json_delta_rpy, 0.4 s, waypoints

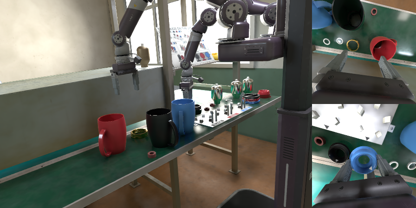R 430 65 855, 0 0 -100, -43 90 0, 72. L 402 500 1016, 0 0 -100, 0 100 0, 94. Base. Camera -446 1026 1197, 75 -61 -25, -65 -76 -9

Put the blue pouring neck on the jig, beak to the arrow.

{"right": {"position": {"x": -31.5, "y": -84.5, "z": 9.3}, "rotation": {"roll": -0.2, "pitch": 0.3, "yaw": -17.2}, "grip": 0.71}, "left": {"position": {"x": 0.2, "y": 0.0, "z": 0.0}, "rotation": {"roll": 0.1, "pitch": 0.0, "yaw": 0.0}}}
